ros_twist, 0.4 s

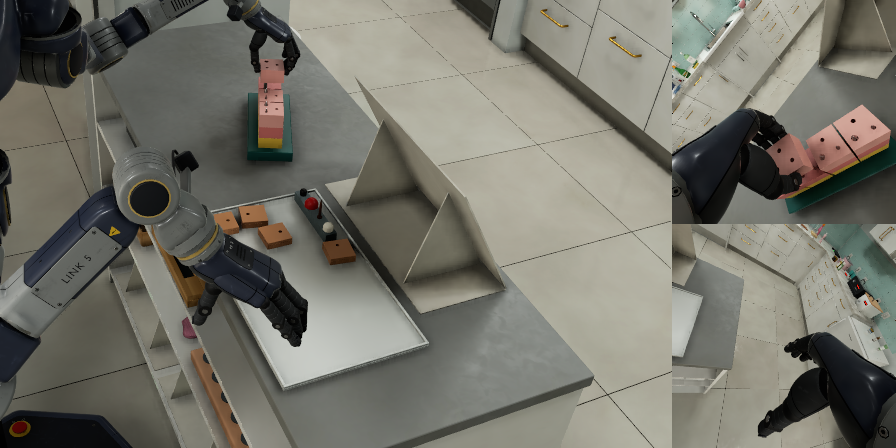R 468 -362 361, 0 0 -100, 100 0 0, 96, tips 15 -12 123, 21 106 124, 4 106 125, -13 107 122, -28 104 102. L 451 636 153, 0 0 -100, -100 -7 0, 47, tips 16 -16 124, 21 -78 125, 4 -78 126, -12 -78 122, -27 -75 109. Base. Camera 505 -1142 1151, 6 78 -63, 100 0 9

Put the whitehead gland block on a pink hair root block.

right_twist: {linear: {x: 0.000, y: 0.000, z: 0.000}, angular: {x: 0.00, y: 0.00, z: 0.00}}
right_gripper: {position: 0.096}
right_thumb: {thumb_x: 0.000, thumb_y: 0.000, thumb_z: 0.000}
right_index: {index_x: 0.000, index_y: 0.000, index_z: 0.000}
right_middle: {middle_x: 0.000, middle_y: 0.000, middle_z: 0.000}
right_ring: {ring_x: 0.000, ring_y: 0.000, ring_z: 0.000}
right_little: {little_x: 0.000, little_y: 0.000, little_z: 0.000}
left_twist: {linear: {x: -0.001, y: -0.003, z: -0.047}, angular: {x: 0.00, y: 0.00, z: -0.08}}
left_gripper: {position: 0.032}
left_thumb: {thumb_x: -0.004, thumb_y: 0.000, thumb_z: 0.000}
left_index: {index_x: 0.000, index_y: 0.000, index_z: 0.000}
left_middle: {middle_x: 0.000, middle_y: 0.000, middle_z: 0.000}
left_ring: {ring_x: 0.000, ring_y: 0.000, ring_z: 0.000}
left_little: {little_x: 0.000, little_y: 0.000, little_z: 0.000}
cmd_vel: {linear: {x: 0.000, y: 0.000}, angular: {z: 0.000}}
